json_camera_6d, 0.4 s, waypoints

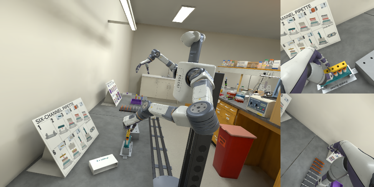R 24 -211 1424, -12 97 22, -99 -11 -4, 96, tips 15 -12 123, 21 106 124, 4 106 125, -13 107 122, -28 104 102. L -74 228 909, -12 86 50, 99 14 1, 10, tips 16 -29 125, 15 -61 126, 7 -45 63, -10 -43 57, -22 -42 51. Base. Camera 565, 12 -97 -22
{"right": {"position": [0.024, -0.211, 1.424], "rotation": [0.015, 0.221, -0.975, -0.993, -0.112, -0.041], "gripper": 0.096, "thumb": [0.015, -0.012, 0.123], "index": [0.021, 0.106, 0.124], "middle": [0.004, 0.106, 0.125], "ring": [-0.013, 0.107, 0.122], "little": [-0.028, 0.104, 0.102]}, "left": {"position": [-0.074, 0.228, 0.909], "rotation": [0.063, -0.495, 0.867, 0.991, 0.136, 0.006], "gripper": 0.010, "thumb": [0.016, -0.029, 0.125], "index": [0.015, -0.061, 0.126], "middle": [0.007, -0.045, 0.063], "ring": [-0.010, -0.043, 0.057], "little": [-0.022, -0.042, 0.051]}, "base": [0.000, 0.000, 0.000]}

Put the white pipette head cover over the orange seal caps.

{"right": {"position": [0.024, -0.210, 1.424], "rotation": [0.015, 0.221, -0.975, -0.993, -0.112, -0.041], "gripper": 0.096, "thumb": [0.015, -0.012, 0.123], "index": [0.021, 0.106, 0.124], "middle": [0.004, 0.106, 0.125], "ring": [-0.013, 0.107, 0.122], "little": [-0.028, 0.104, 0.102]}, "left": {"position": [-0.074, 0.184, 0.894], "rotation": [0.064, -0.495, 0.867, 0.991, 0.137, 0.005], "gripper": 0.017, "thumb": [0.015, -0.024, 0.125], "index": [0.015, -0.069, 0.126], "middle": [0.007, -0.044, 0.071], "ring": [-0.010, -0.043, 0.063], "little": [-0.022, -0.039, 0.057]}, "base": [0.000, 0.000, -0.001]}
